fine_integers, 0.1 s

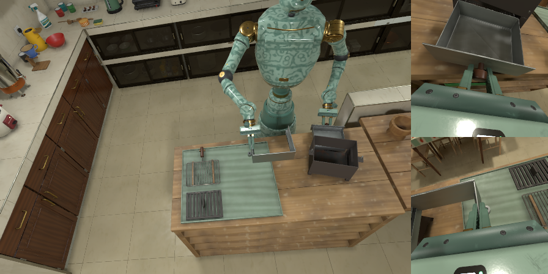R 680 -153 244, 72 17 -67, 23 -97 -1, 3. L 327 304 27, 84 1 -55, 2 -100 1, 27. Base. Camera 1459 -81 1443, -55 -23 -80, -20 97 -14
67976,-15311,24433,-27674,-3133,-12293,287,32700,30350,2655,27594,387,14936,2721,0,0,0

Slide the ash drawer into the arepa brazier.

67908,-15296,24564,-27557,-3034,-12262,18,33579,30264,3231,27665,256,14749,1724,-2,8,-1
